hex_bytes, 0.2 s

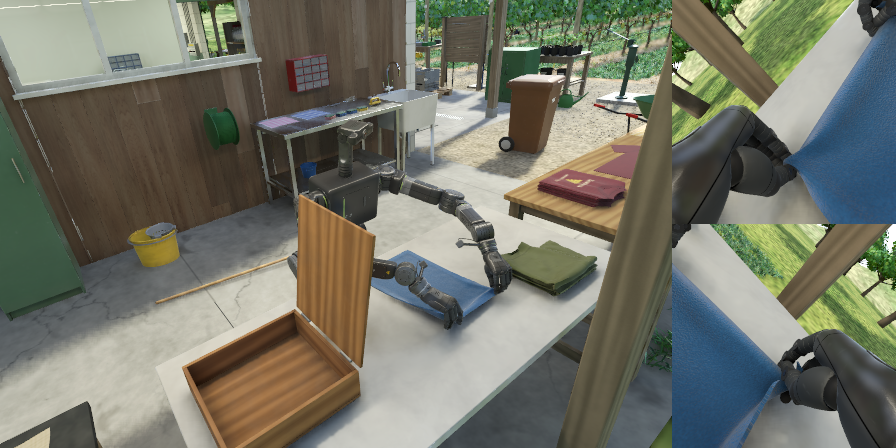R 300 947 1026, 22 97 -13, 83 -25 -50, 0, tips 21 70 111, 21 76 126, 4 41 122, -13 47 122, -27 49 109. L 501 948 1174, 4 97 -25, -17 25 95, 0, tips 14 -39 124, 17 -54 126, 3 -50 126, -12 -47 121, -28 -49 109. Base. Camera 982, -4 47 88, 100 9 0

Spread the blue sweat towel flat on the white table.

7F480483381D7F0825FFF8008008008008008008008008008008008008008008007FA80282B7EB7FD7E7FFF800800800800800800800800800800800800800800800800800800
